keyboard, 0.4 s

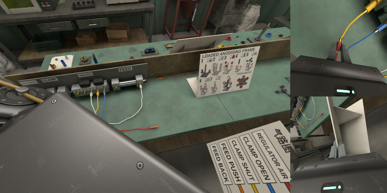R 467 418 -40, -48 79 38, 86 50 7, 3. L -557 651 310, -19 97 11, 66 5 75, 15. Base. Head 33 55. Camera 738, 0 82 57, 100 0 0

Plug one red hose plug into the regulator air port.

R> x3 L> a83 r9 w52 i1 e25 l1 x15
